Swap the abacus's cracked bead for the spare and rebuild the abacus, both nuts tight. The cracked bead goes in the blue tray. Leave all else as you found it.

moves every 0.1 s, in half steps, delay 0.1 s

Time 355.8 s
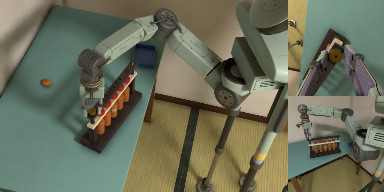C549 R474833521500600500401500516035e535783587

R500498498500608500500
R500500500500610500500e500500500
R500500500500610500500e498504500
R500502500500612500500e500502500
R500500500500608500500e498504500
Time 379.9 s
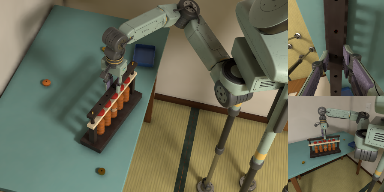C549 R492837554500600500412500547027e558790614

R500474500
R500454500
R496440501
R483446507
R469466517
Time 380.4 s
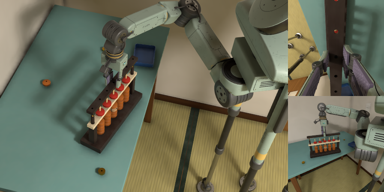C549 R491826555500600500412500547027e558785611

R448496525
R431520532
R429546535
R435564531
R444580528
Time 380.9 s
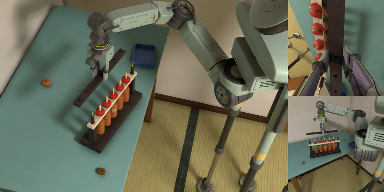C549 R475830562501600500412501547027e549790607

R455588521
R461592518
R463594518
R465594517
R465596517
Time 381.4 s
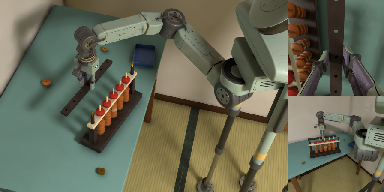C549 R464854568501600500412501547027e544803607

R465596517
R468596515
R480588510
R491576504
R498556500
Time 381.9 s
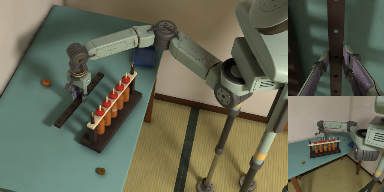C549 R456879571501600500412500547027e540815605

R500536500
R500516500
hold
hold
R500500500500500500522
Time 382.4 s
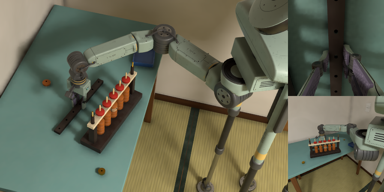C549 R456885571500600500412500547027e540817605

hold
hold
hold
hold
hold
